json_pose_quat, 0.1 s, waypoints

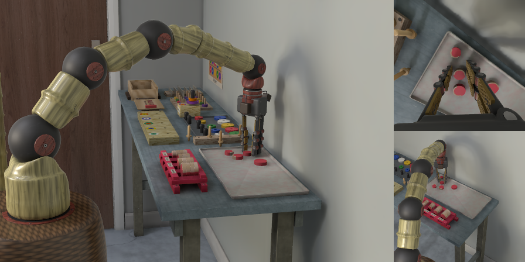R 791 143 27, 0 0 -100, 35 -94 0, 36. Base. Camera -275 -1408 600, 47 84 -27, 88 -48 1
{"arm": {"position": [0.791, 0.143, 0.027], "rotation": [0.001, 0.984, 0.176, -0.001], "gripper": 0.036}, "base": [0.000, 0.000, 0.000]}

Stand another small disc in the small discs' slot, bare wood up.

{"arm": {"position": [0.791, 0.143, 0.026], "rotation": [0.000, 0.984, 0.177, 0.000], "gripper": 0.028}}
